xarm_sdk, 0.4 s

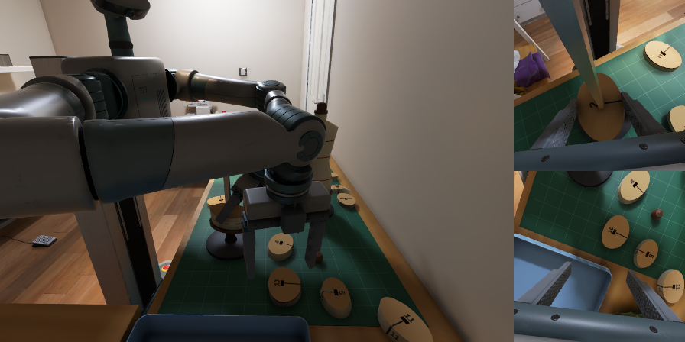R 554 -416 181, -4 13 -99, 95 32 0, 103. L 388 -153 122, -54 14 -83, 25 97 0, 80. Base. Camera 563 -780 528, -13 91 -40, 99 13 -2
right.set_servo_cartesian([554.1, -415.9, 181.4, 179.8, -7.9, 108.9])
right.set_gripper_position(684)
left.set_servo_cartesian([387.7, -153.4, 122.4, -179.8, -34.2, 165.5])
left.set_gripper_position(528)
base.move(0.0, 0.0, 0.0)

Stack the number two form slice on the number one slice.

right.set_servo_cartesian([554.4, -415.8, 181.4, 179.9, -7.9, 108.9])
left.set_servo_cartesian([387.4, -153.9, 120.2, -179.9, -34.2, 165.5])
left.set_gripper_position(694)
